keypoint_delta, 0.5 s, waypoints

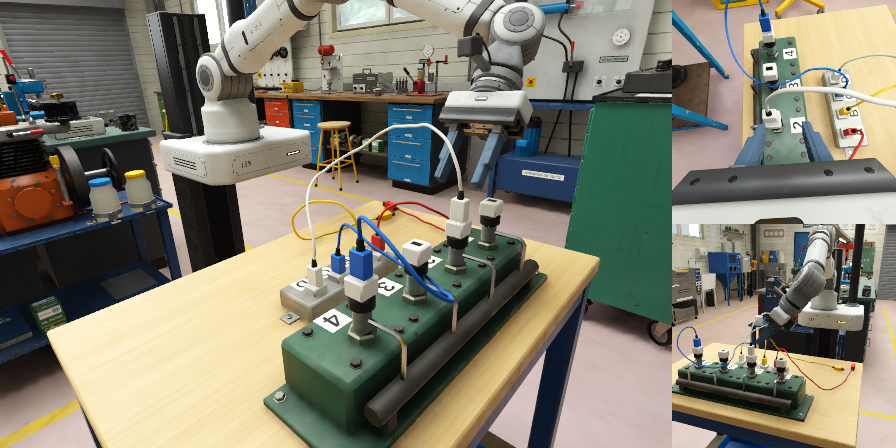R 168 152 535, -43 79 -44, -70 2 72, 46. Base. Camera 357, -2 38 93, 100 5 0

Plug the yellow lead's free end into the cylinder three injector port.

R427499596591545576602551585 B500500500
